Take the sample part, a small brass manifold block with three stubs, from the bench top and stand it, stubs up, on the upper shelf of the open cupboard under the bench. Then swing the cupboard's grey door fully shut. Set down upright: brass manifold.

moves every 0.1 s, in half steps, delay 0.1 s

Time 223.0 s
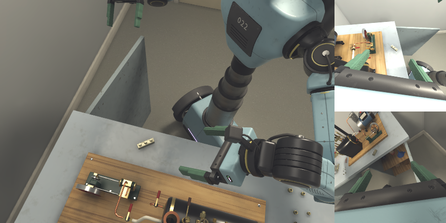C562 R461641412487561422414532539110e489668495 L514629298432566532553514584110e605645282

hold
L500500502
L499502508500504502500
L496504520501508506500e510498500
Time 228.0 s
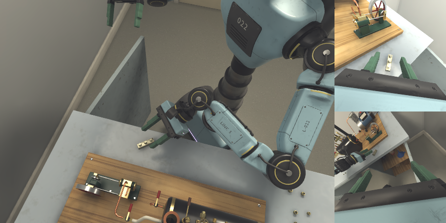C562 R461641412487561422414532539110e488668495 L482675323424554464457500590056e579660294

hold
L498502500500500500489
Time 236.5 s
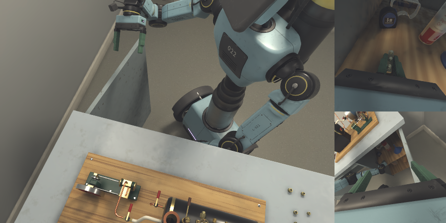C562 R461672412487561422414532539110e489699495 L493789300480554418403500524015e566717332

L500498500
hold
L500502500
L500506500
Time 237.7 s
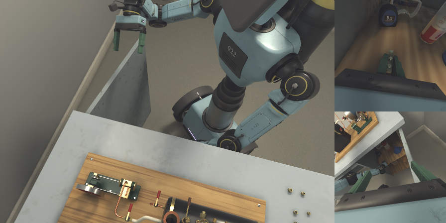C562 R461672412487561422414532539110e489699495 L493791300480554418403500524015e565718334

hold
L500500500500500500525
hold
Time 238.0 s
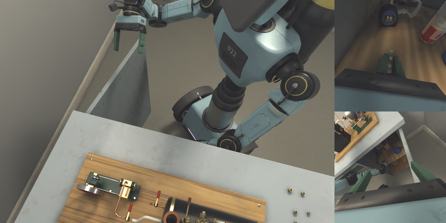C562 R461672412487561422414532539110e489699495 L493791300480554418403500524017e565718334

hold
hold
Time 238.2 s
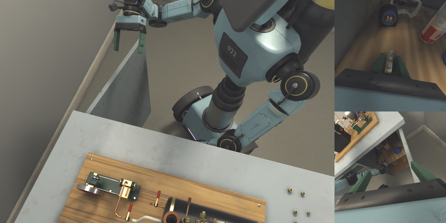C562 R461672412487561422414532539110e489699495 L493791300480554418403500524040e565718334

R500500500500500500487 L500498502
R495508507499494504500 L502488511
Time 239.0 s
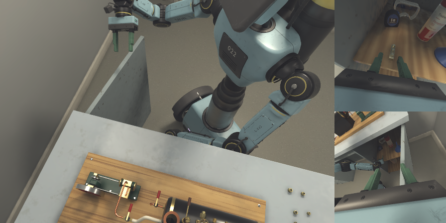C562 R454682422502558418403520512042e495703499 L501784316487554417401500515040e570721335

R470540541499466518472 L573530581498476500505
R470544539497466518500 L586532563500484500500
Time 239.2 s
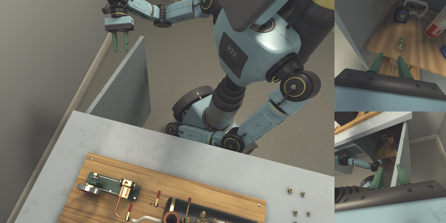C562 R450686426509557418401513499022e495704499 L509787325495554416400500506042e572724341

R472548540497466518478 L596532544500492500510
R482566533499470516500e506498511 L601528517500502498500
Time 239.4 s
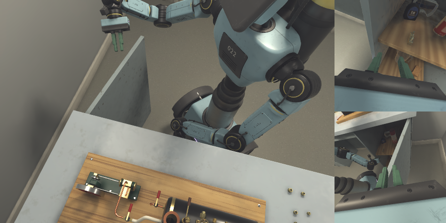C562 R447691430515556419401507486000e495703499 L519791330497554416400500503052e578727342

R494588523499476514500 L603524493500512498507
R506588511501484508500 L601520470500520500500
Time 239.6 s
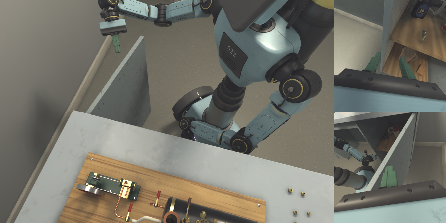C562 R446700433520557420403502477000e497704501 L530793330494554416400500507059e588729337

R514572501 L597516459500524500507
R511544496 L594514452500526500500
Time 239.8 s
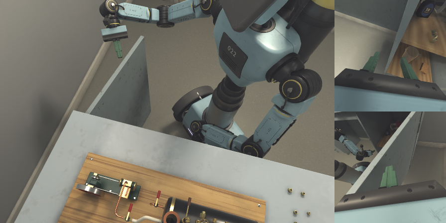C562 R447708433522557421404501474000e500707501 L540795326486554417401500516066e599728330

L593512450500526500504e581470427
R500502500 L579510456500524500500
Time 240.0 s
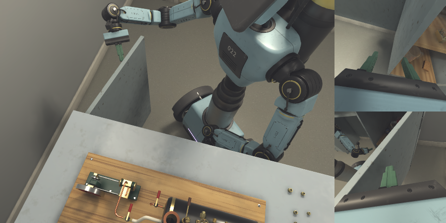C562 R448710433522557421404501474000e501708501 L550797321478554419403499526070e608725322

L559508466500518498500
L536506482500510498500
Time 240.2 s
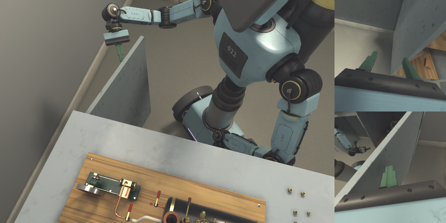C562 R448710433522557421403501474000e501708501 L557798317472554421406500533070e614722317

hold
L502500498
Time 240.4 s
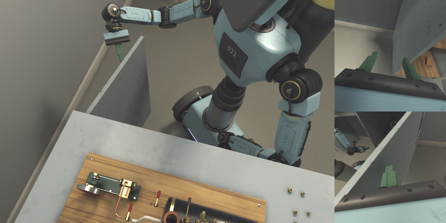C562 R448710433522557421403501474000e501708501 L559798316471554421406500535070e615721316

R500500500500500502500
hold
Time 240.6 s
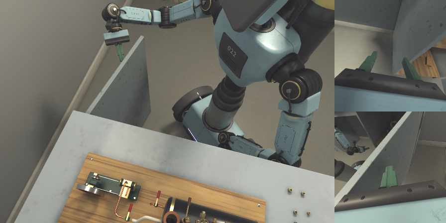C562 R448710433521557421403500474000e501708501 L559798316471554421406500534070e615721316

hold
R507500497
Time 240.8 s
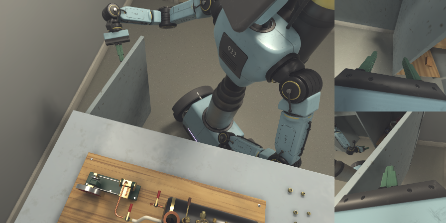C562 R448710433521557421403500474000e501708502 L559798316471554421406500534070e615721316

R515500495
R520500491
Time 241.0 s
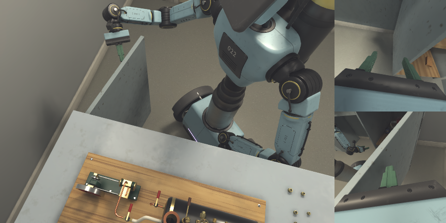C562 R449710432521557421403500474000e502708502 L559798316471554421406500534070e615721316

R520498491
R518498491
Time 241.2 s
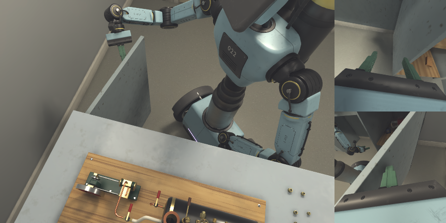C562 R451710432521558421403500474000e503709502 L559798316471554421406500534070e615721316

R520500490
R525500488500502500500
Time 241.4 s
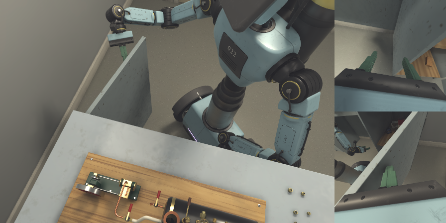C562 R453710431521557421403500474000e504710503 L559798316471554421406500534070e615721316

R531500485e521516498
R540500479498502498500
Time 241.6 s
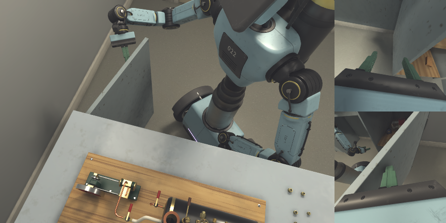C562 R457710429520558421403500475000e506711503 L559798316471554421406500534070e615721316

R548498470498502498500
R558498462500504500500
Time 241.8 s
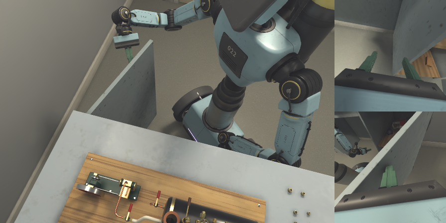C562 R462710426520557420403500476000e509713503 L559798316471554421406500534070e615721316

R565498455500504500500
R571500444498504500500
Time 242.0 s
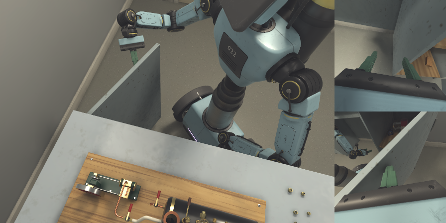C562 R469710421518557420402500478000e513715503 L559798316471554421406500534070e615721316

R575500435498504500500e530528479
R575500426498504500500e524530468
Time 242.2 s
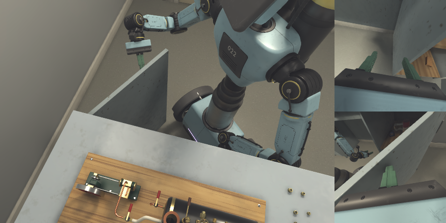C562 R477710414516557420402500480000e516718501 L559798316471554421406500534070e615721316

R569498421500504500500e515528462
R564498418500506500500e508526455
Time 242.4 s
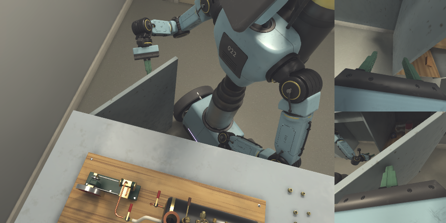C562 R484710406515557419402500482000e518721497 L559798316471554421406500534070e615721316

R558498415498506500500e506526446
R555500411498506500500e502526435
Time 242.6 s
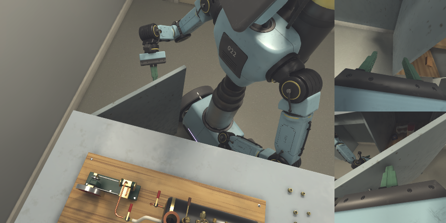C562 R491710397513557419401500484000e519724491 L559798316471554421406500534070e615721316

R548500407e500524425
R540500404500504500500e500520414
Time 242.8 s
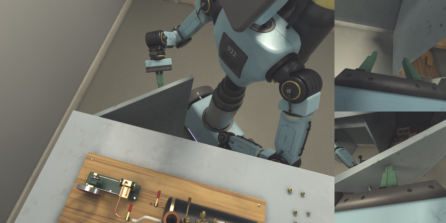C562 R496711387511557418401500486000e519727483 L559798316471554421406500534070e615721316

R534500403500506500500e502516411
R528500403498506500500
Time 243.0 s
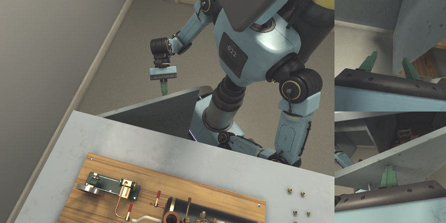C562 R500711376509557418401500489000e519729473 L559798316471554421406500534070e615721316

R521502406498506500500
R514502411500506500500
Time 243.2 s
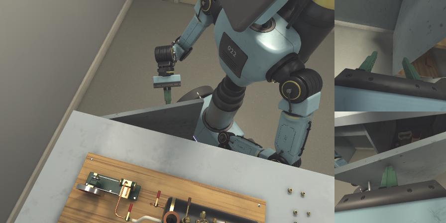C562 R502711366507556417400500491000e519729464 L559798316471554421406500534070e615721316

R509502418500506500500
R504502425
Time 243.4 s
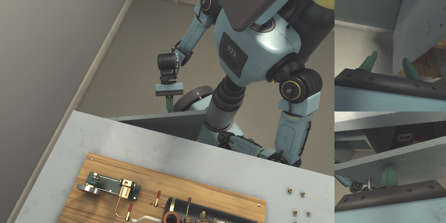C562 R504711357506556417400500493000e519729456 L559798316471554421406500534070e615721316

R499500431500504500500
R495500438500506500500
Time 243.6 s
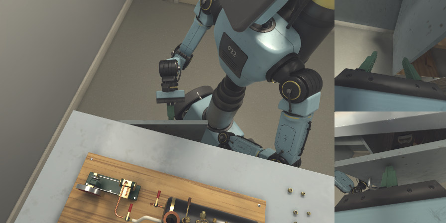C562 R504711349505556417400500494000e519728450 L559798316471554421406500534070e615721316

R496502444e507494452
R495502452500504500500
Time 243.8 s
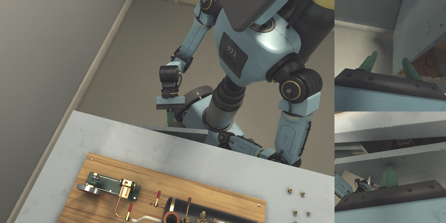C562 R503711343503556417400500496000e520727444 L559798316471554421406500534070e615721316

R494500456500504500500
R492500464
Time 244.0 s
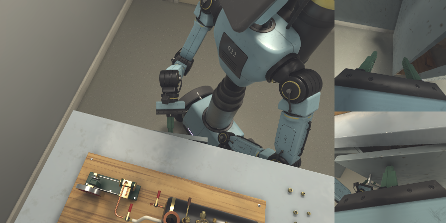C562 R503711338502556417400500498000e520726440 L559798316471554421406500534070e615721316

R493500470500504500500
R495500475
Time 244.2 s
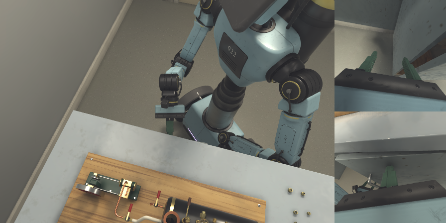C562 R502711335501556417400500499000e520725438 L559798316471554421406500534070e615721316

R495500481
R498500489
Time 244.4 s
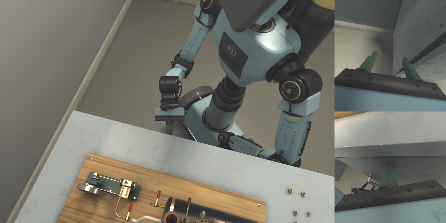C562 R501711333501556417400500499000e519724436 L559798316471554421406500534070e615721316

hold
hold
